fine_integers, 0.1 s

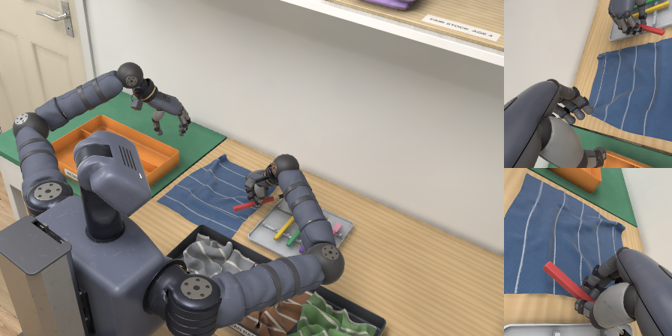R 580 -4 67, 0 -1 -100, 32 95 -1, 6, tips 17 36 124, 20 58 127, 4 56 125, -12 53 122, -28 52 109. L 542 299 203, 6 6 -100, -71 71 0, 48, tips 15 -15 124, 21 -78 125, 4 -78 125, -13 -78 122, -28 -80 109. Camera -437 -707 1183, 64 45 -62, 61 -79 5
58049,-360,6698,-5102,-30964,116,551,1658,3630,12408,1996,5777,12671,377,5585,12491,-1237,5297,12182,-2793,5240,10911,54168,29899,20343,-11676,28297,542,4760,1505,-1540,12378,2064,-7805,12537,386,-7795,12523,-1262,-7835,12178,-2781,-8025,10931

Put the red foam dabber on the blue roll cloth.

57326,2042,6529,-7244,-30562,29,0,1596,6642,11003,1951,3387,11634,487,4933,12131,-1228,4932,12039,-2784,5236,10912,54167,29914,20332,-11675,28297,538,4761,1495,-1552,12379,2060,-7811,12534,383,-7801,12519,-1244,-7748,12189,-2777,-8043,10930
